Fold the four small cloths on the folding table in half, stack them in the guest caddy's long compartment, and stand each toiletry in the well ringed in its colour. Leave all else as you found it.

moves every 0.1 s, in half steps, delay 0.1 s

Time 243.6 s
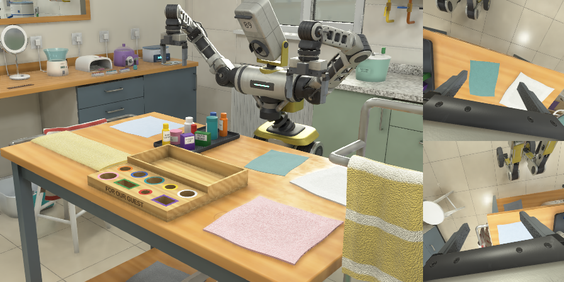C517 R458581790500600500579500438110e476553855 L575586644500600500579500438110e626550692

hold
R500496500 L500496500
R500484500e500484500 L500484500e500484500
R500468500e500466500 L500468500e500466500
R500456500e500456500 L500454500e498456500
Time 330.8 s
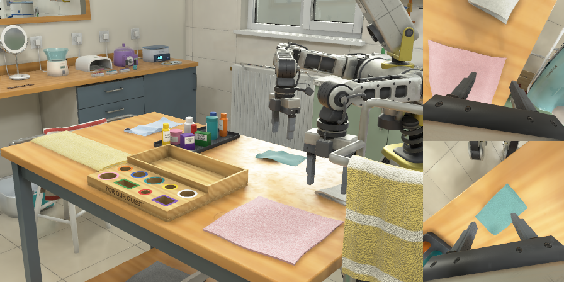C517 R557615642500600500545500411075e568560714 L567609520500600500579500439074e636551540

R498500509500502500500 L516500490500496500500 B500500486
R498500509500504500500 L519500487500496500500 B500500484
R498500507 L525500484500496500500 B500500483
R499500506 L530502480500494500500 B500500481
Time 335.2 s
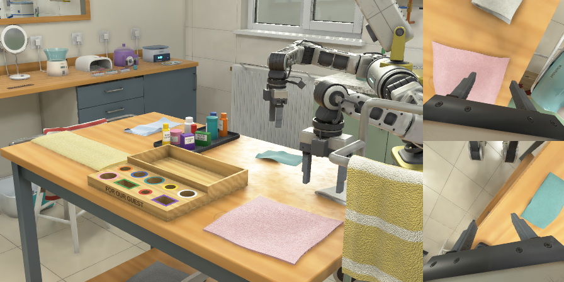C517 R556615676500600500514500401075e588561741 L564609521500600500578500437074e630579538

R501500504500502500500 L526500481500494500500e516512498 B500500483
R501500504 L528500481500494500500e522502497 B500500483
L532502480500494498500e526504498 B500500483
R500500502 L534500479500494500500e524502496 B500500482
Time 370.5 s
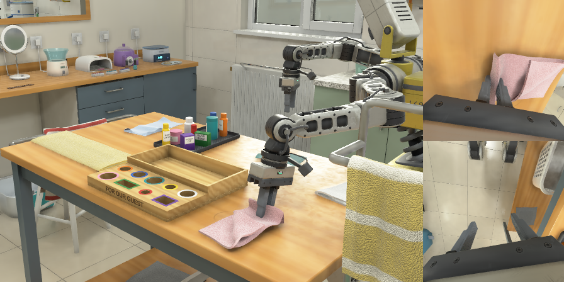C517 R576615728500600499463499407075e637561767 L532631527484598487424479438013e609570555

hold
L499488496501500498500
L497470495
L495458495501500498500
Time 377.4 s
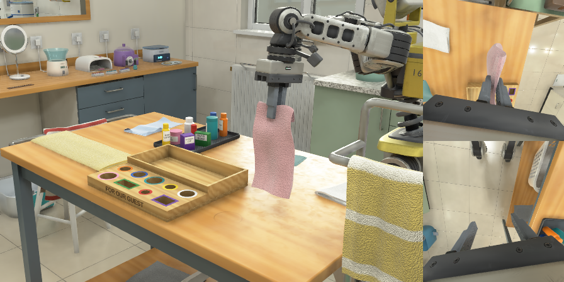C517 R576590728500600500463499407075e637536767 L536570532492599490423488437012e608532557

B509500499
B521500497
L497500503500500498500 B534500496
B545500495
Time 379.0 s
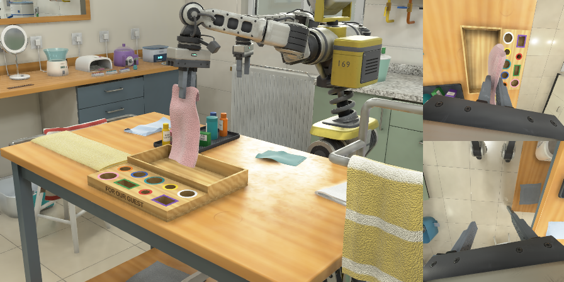C517 R532590774500600499458499409075e595536810 L482570580492599491420488441012e555532602

hold
hold
hold
hold
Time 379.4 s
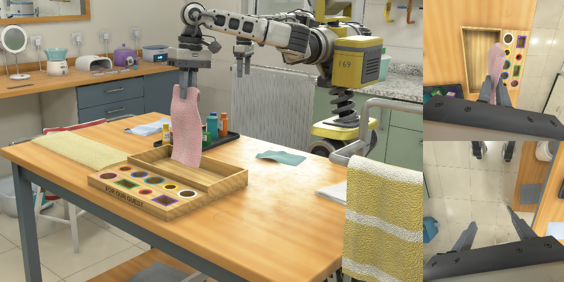C517 R533590774500600499458499409075e596536810 L483570580492599491420488441012e555532601

hold
hold
hold
hold
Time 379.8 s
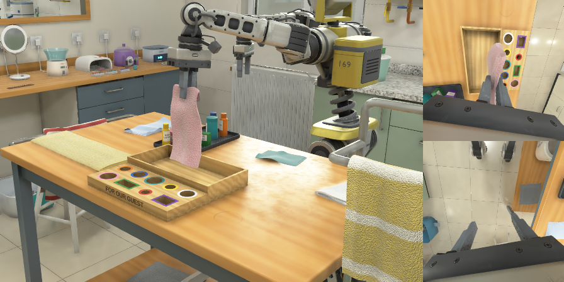C517 R533590774500600500458499409075e595536810 L482570580492599491420488441012e555532602

hold
hold
hold
hold
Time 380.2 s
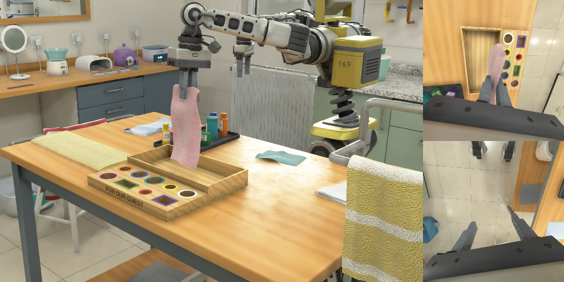C517 R533590774500600500458499409075e595536810 L482570580492599491420488441012e555532602

hold
hold
hold
hold
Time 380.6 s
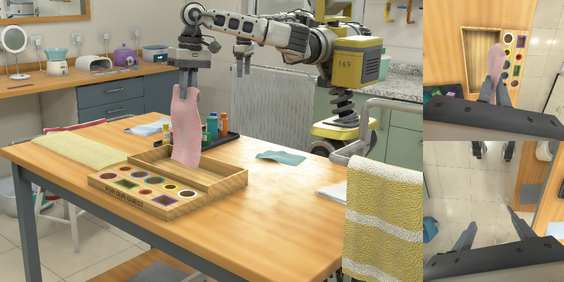C517 R533590774500600500458499409075e595536810 L482570580492599491420488441012e555532602

hold
hold
hold
hold
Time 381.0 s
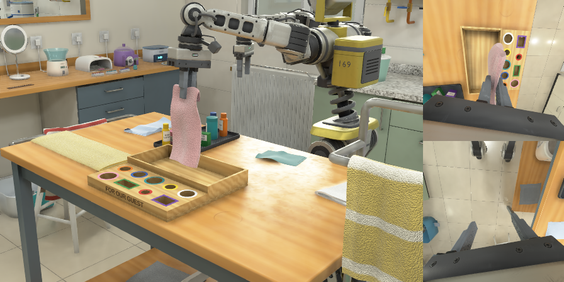C517 R533590774500600500458499409075e595536810 L482570580492599491420488441012e555532602

hold
hold
hold
hold
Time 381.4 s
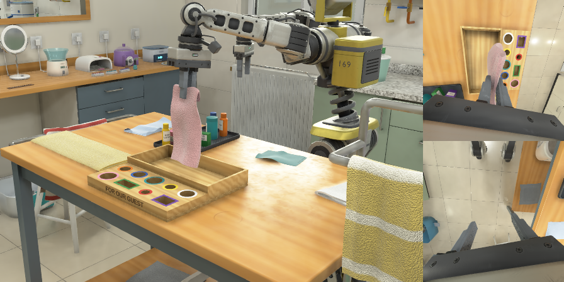C517 R533590774500600500458499409075e595536810 L482570580492599491420488441012e555532602

hold
hold
hold
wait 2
L496500507502486500500
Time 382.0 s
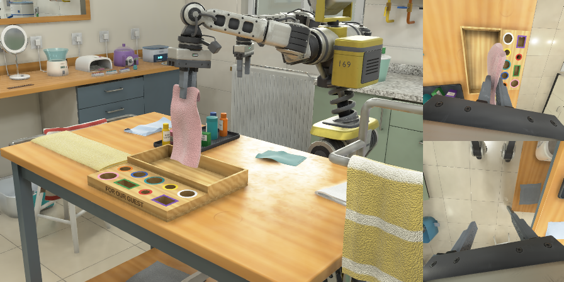C517 R533590774500600500458499409075e595536810 L482570580492599491420488441012e555532602

L489500515502470500500
L486502518502464500500
L486502520504462501500
L486502520504462501500
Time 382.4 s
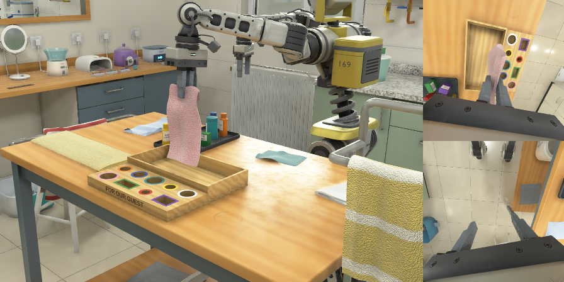C517 R533590774500600500458499409075e595536810 L481570582493599491429489430012e553532602

L486500520502462501500
L487500522502462501500
L485502522502464500500
L483502523504464499500
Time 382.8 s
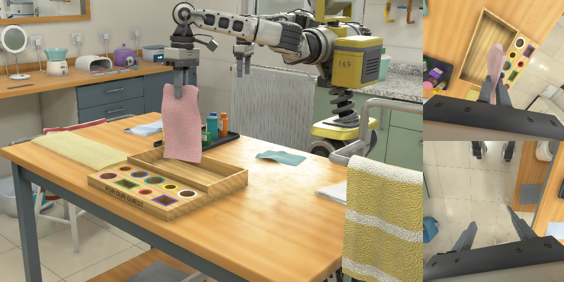C517 R533590774500600500458499409075e595536810 L478571586495599491452490413011e550532603

L483502523504462501500
L485502522502462501500
L483504523502464501500
L481504525502464501500
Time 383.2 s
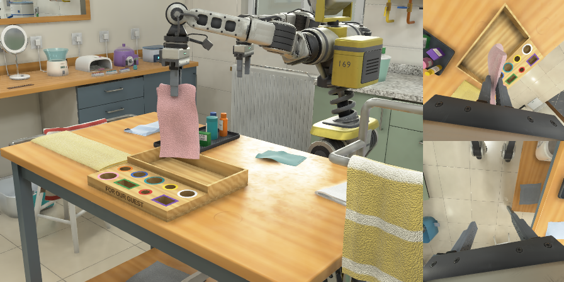C517 R533590774500600500458499409075e595536810 L474571592497600493482492402011e545532604

L483504525504464501500
L483506523504464499500
L483506523502462500500
L481508523502462501500
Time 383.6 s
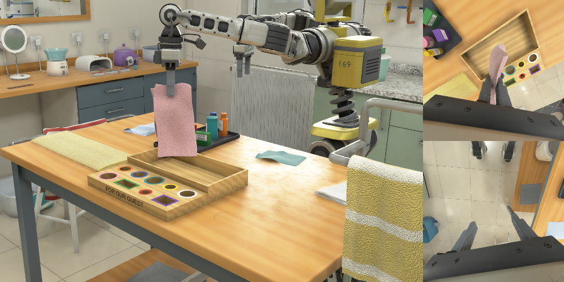C517 R533590774500600500458499409075e595536810 L470572597499600495509495401011e541532606

L483508523504464501500
L482508521504464501500
L482510521502464501500
L482510521502464501500
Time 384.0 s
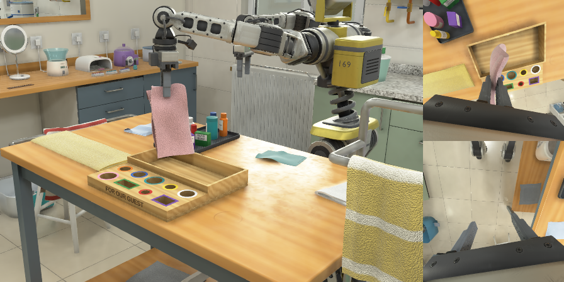C517 R533590774500600500458499409075e595536810 L466574603500600497536497407011e537534607

L482510519502462501500
L483512516504462501500
L485512516504464499500
L485512516502470500500
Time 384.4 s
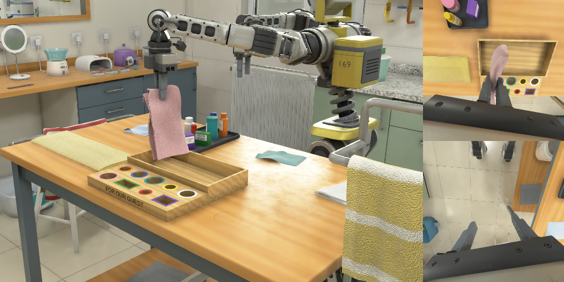C517 R533590774500600500458499409075e595536810 L462577607499600499561499421011e533535609

L485512516500478500500
L487510515500486502500
L489508513
L492504508
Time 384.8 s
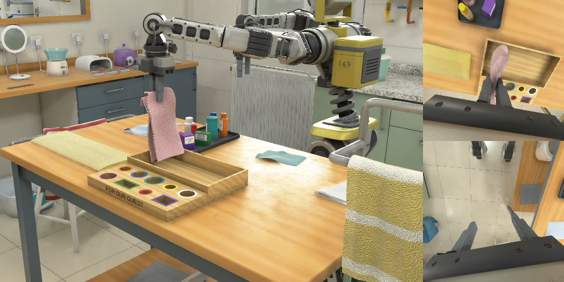C517 R533590774500600500458499409075e595536810 L459579610500600499573500432011e530536610

L497502503
hold
hold
hold
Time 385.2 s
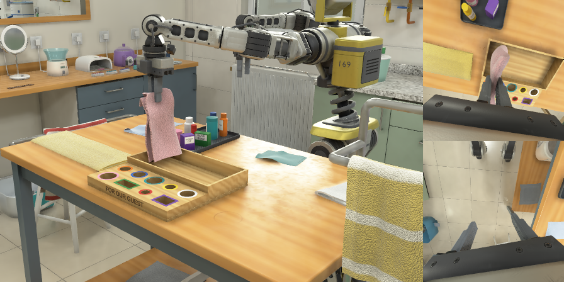C517 R533590774500600500458499409075e595536810 L458580611499600500574500433011e530537611

hold
hold
hold
hold
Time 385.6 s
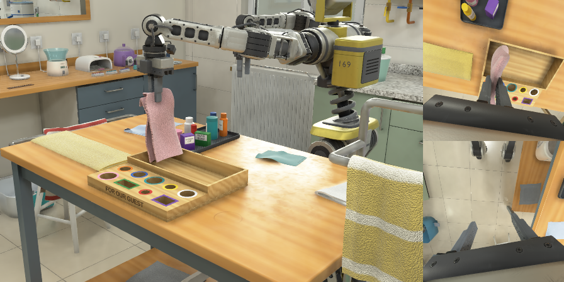C517 R533590774500600500458499409075e595536810 L458580611499600500574500433011e530537611

hold
hold
hold
hold
